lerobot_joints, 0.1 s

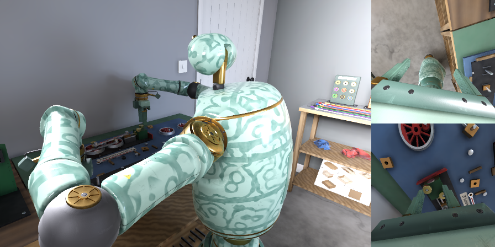R joints 98 46 -77 87 131 -125 33, 564 -284 108, 0 1 -100, -78 63 1, 46. L joints 141 85 -118 130 -120 119 -140, 361 367 124, 0 -1 -100, 58 -82 0, 110. Torso joints 253. Base. Camera -58 717 508, 33 -88 -33, -93 -36 1
{"right_j1.pos": 98.0, "right_j2.pos": 46.0, "right_j3.pos": -76.5, "right_j4.pos": 86.7, "right_j5.pos": 131.1, "right_j6.pos": -124.9, "right_j7.pos": 32.6, "right_grip.pos": 42, "left_j1.pos": 141.0, "left_j2.pos": 85.1, "left_j3.pos": -117.8, "left_j4.pos": 130.5, "left_j5.pos": -120.0, "left_j6.pos": 119.2, "left_j7.pos": -140.1, "left_grip.pos": 100, "t1.pos": 252.6, "forward.pos": 0.0, "left.pos": 0.0, "turn_left.pos": 0.0}

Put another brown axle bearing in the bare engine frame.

{"right_j1.pos": 97.2, "right_j2.pos": 48.3, "right_j3.pos": -74.2, "right_j4.pos": 77.0, "right_j5.pos": 128.5, "right_j6.pos": -125.7, "right_j7.pos": 23.8, "right_grip.pos": 42, "left_j1.pos": 141.0, "left_j2.pos": 85.0, "left_j3.pos": -117.8, "left_j4.pos": 130.5, "left_j5.pos": -120.0, "left_j6.pos": 119.2, "left_j7.pos": -140.1, "left_grip.pos": 100, "t1.pos": 252.6, "forward.pos": 0.0, "left.pos": 0.0, "turn_left.pos": 0.0}
